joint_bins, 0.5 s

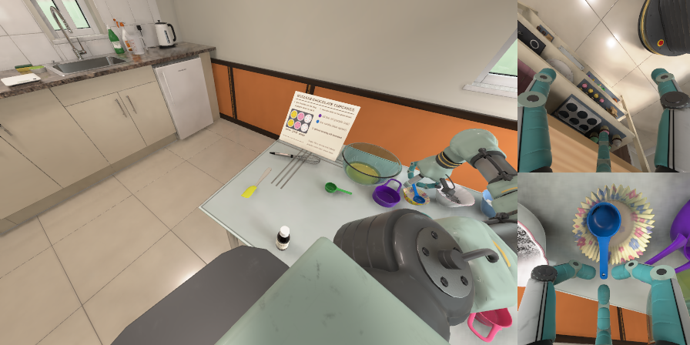R joints 114 126 -101 70 105 -93 -42, 49 -817 30, 18 -19 -97, 95 28 13, 26, tips 0 -21 132, 18 10 133, -18 11 133. L joints 93 132 -82 114 -131 124 -152, 66 621 141, 0 0 -100, -1 -100 0, 142, tips 0 82 147, 71 -41 147, -71 -41 147. Torso joints 270. Base. Head -40 45. Camera 82 -53 549, 54 -46 -70, -64 -77 0

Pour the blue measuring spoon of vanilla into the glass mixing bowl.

128 128 128 127 128 128 127 20 128 134 127 121 125 128 134 125 128 128 128 128 128 128 128 128 255 128 128 128 128 128 128 128 128 128 128 128 128 128 128 128
